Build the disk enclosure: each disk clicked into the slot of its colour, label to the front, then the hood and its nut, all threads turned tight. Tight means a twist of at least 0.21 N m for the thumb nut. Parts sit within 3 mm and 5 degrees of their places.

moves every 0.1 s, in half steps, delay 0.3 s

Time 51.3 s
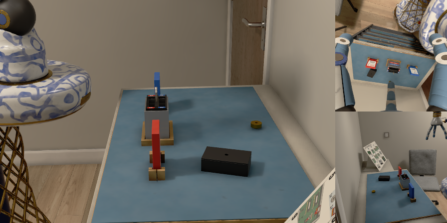C522 R422523473499600500528500596142t500418647i571541647m429541647e380463543

hold
R513508496500508500500t500506500i495497500m505497500
R534522489500518500500t500512500i490494500m510494500
R557536481500530500500t500511500i490494500m510494500
R574548476500542500500t500509499i491495499m509495499
R581554475500548500500t500506500i491495500m509495500
R584556472499548499500t500505500i490495500m510495500
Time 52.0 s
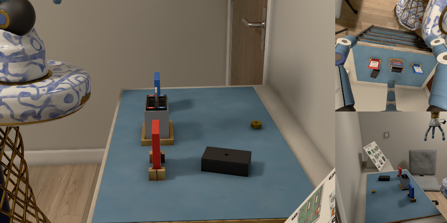C522 R428528471499600500541500591126t500429647i562535647m438535647e387462541

R584556472500548497500t500506500i496498500m504498500
R585556474500548497500t500507500i496498500m504498500
R585556474499548499500t500507500i497498500m503498500
R585556474499550499500t500509501i482489499m518489499
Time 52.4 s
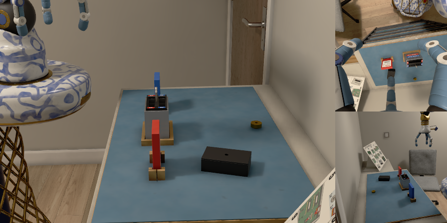C522 R444538466499600501567500574107t500435647i552530647m448530647e403461536

R585556474500550497500t500498500i499499500m501499500
R584556472500548497500t500500499i502501500m498501500
R581558472499548499500
R580562473500546500500t500502500
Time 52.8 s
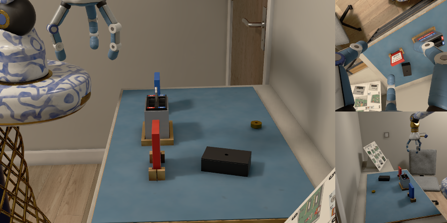C522 R462551460499600501589500545086t500445647i542525647m458525647e423466530

R568572479500538497500e573552478
R551586484500530497500
R533582491499518499500
R514568495499510499500
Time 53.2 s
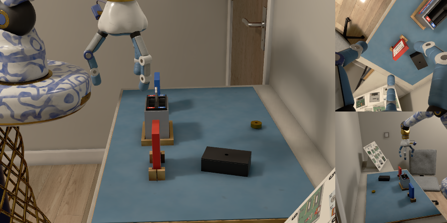C522 R480564454499600501599501513095t500444646i548528647m452528647e442476523

R504542499
hold
R500502500
hold
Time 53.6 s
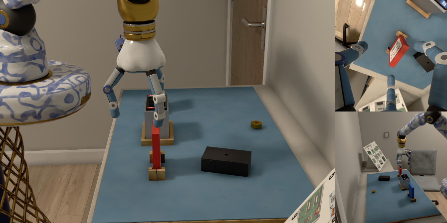C522 R486580452499600501600501501095t500444647i548528647m452528647e452485519

hold
R499506499
R500520494500498500500
R500528494t500506500i495497500m505497500
R500530497t500512500i490494500m510494500
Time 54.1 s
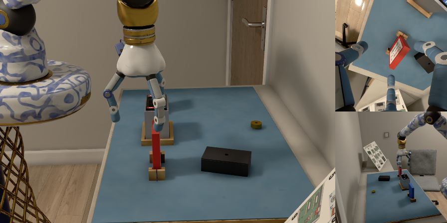C522 R486581452500600501600500501095t500444647i548528647m452528647e453485519

R500520500t500511500i490494500m510494500
Rt500506499i491495499m509495499
Rt500520495i472484492m528485492
Rt500534487i454475477m545475477
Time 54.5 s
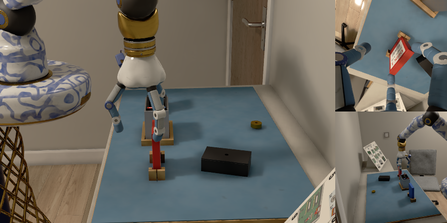C522 R486587451500600501600500502080t500452647i542524647m458524647e454487517

Rt500533487i452476474m548476474
Rt500484505i499504501m501505501
R492498500i499509502m502509502
Ri498510502m502511502
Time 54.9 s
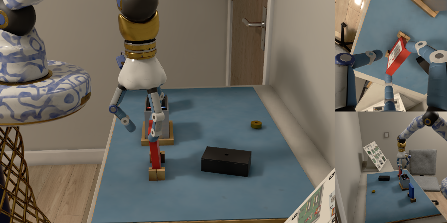C522 R487588451500600501600500502048t500486636i539512645m460512645e455488517

Ri496507500m504507500
Rt500497500i494506500m506506500
Ri493504499m506504499
Ri492502499m507502499
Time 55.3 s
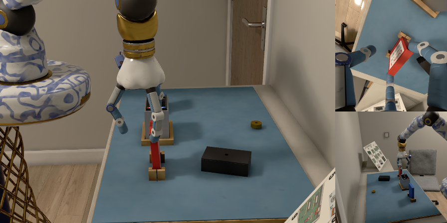C522 R486587451500600501600500502073t500459647i542521647m459521647e454488516

Rm507500499
Ri491498499m508498499
Ri490497499m509497499
R500484500
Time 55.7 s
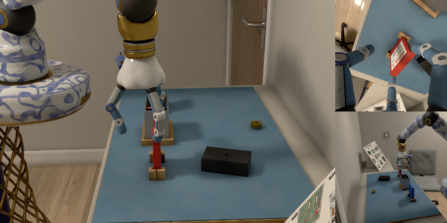C522 R486587451500600501600500502077t500457647i541526647m459526647e454488516

R500458500i489496499m510496499
R499428501i488496499m511496499
R498406504i488496498m512496499e477470522
R500398517i488496498m513496499e472466529
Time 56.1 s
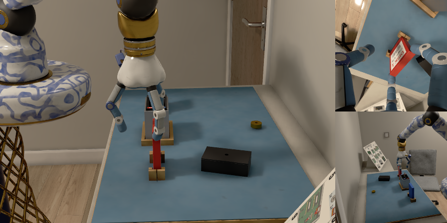C522 R486585451500600501600500502076t500457647i541525647m459525647e454487517

R498404535i487496498m513496498e465462536
R493418556m514496498
R490436576i486496498m514496498
R488456592i485496498m515497498
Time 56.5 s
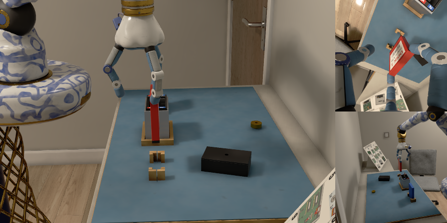C522 R485563455500600501600500501075t500457647i540523647m459522647e447479524

R488476600i485496497m516497497
R489486604i484497497
R488488603m517497497
R490498587i483497497
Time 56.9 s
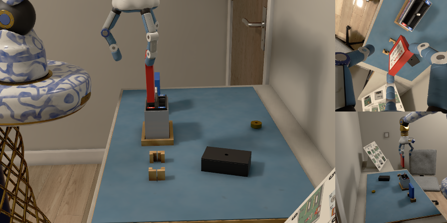C522 R484553471500600500600500501074t500457647i540522647m459522647e437471533

R492512561m518497497
R498514532i482497497
Ri481497497m519497497
Ri481497496m520497496
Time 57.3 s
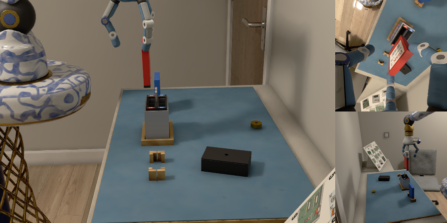C522 R481552491500600500600500501074t500457647i540521647m460521647e422464540

Ri480497496
R500500500m521497496
R506508500i479498496
R511520500500502500500m522497496
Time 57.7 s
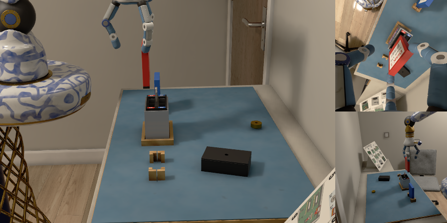C522 R481554494500600501600500501073t500457647i540521647m460522647e421464541

R513532499i478498496
R507542499m523497495
R501540499i478497495e525508506
R497532500i477497495m524497495
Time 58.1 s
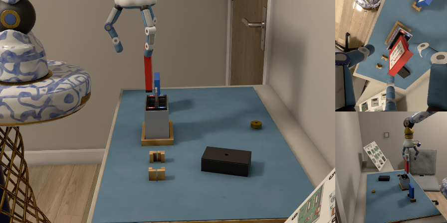C522 R483557494500600501600500500073t500457647i540522647m460522647e423464541

R499524501
R499522499i476497495m525497494
R500516500
R500506500i475497495m526497494
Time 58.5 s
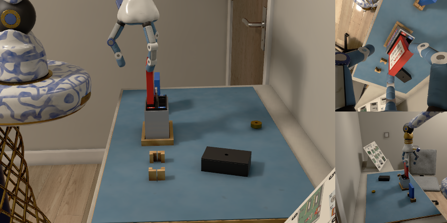C522 R483565494500600501600500500073t500457647i540522647m460522647e428466542

Ri475497494
Ri474497494m527497494
hold
R500514500i473497494m528496493
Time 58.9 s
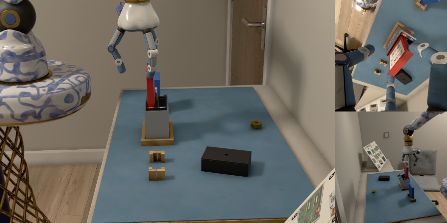C522 R483568494500600501600500500073t500457647i540522647m460522647e430467542

R500536500
R500552500i472497493
R499558501m529496493
R499552501
R499538499t500498500m528497493
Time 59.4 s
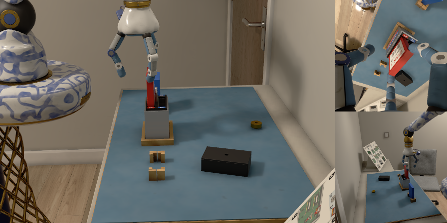C522 R483574494500600501600500501073t500457647i540522647m460522647e434469541

R497522500t500493500i477501495m524500494
Rt500491500i480502496m521502495
R496498501i481503496m520502496
R494498500i481502496m519501496
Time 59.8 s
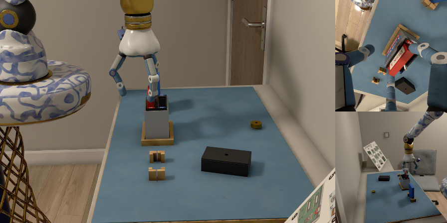C522 R483583494500600501600500501074t500457647i540522647m460522647e439471540

R496498498i482501497m518499497
R496498498i483499497m517499497
R497490500i484499497m516498497
R500480500i485499497m515498497
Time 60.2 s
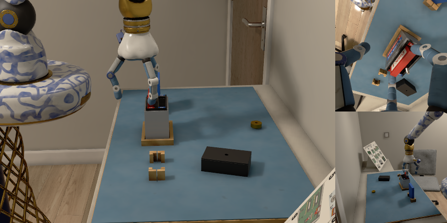C522 R482584494500600501600500501083t500448647i540527646m460527646e439471540

R506476500i486498498m514498498
R514482500m513498498
R517490500500498500500i487498498m512498498
Ri488498499m511497499
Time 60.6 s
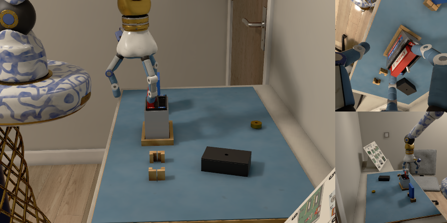C522 R482583494500600501600500501084t500448647i541528646m460527646e437470540

Ri489498499m510498499
Rt500501500i488496499m512496499
Rt500506500i498498500m503498500
Rt500512500i500499500m500499500
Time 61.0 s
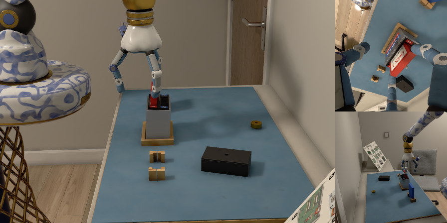C522 R484580494500600501600500501083t500448647i541526646m460526646e438470541

Rt500512500i501500500
Rt500512500i500501500m500501500
Rt500505499i490494499m510494499
Rt500520493i469482490m531482490
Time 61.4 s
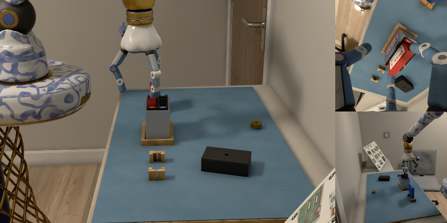C522 R484580494500600501600500501078t500454647i542523646m459523646e438470541

Rt500503500i497498500m503498500
Ri501501502m499501502
Rt500500502i498499502m502499502
Rt500497501i500500501m500500501
